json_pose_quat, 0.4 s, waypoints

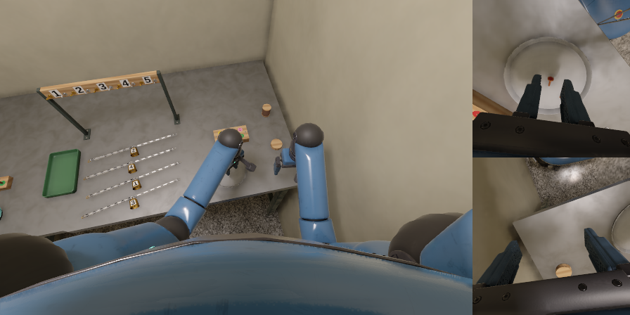R 408 -213 139, 0 0 -100, 0 100 0, 94. L 459 3 61, 2 2 -100, -66 75 0, 31. Camera 94 -3 883, 45 -2 -89, -5 -100 0
{"right": {"position": [0.408, -0.213, 0.139], "rotation": [0.000, -0.001, 1.000, -0.001], "gripper": 0.094}, "left": {"position": [0.459, 0.003, 0.061], "rotation": [0.014, -0.353, 0.935, 0.005], "gripper": 0.031}}

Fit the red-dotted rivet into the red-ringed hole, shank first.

{"left": {"position": [0.458, 0.003, 0.057]}}
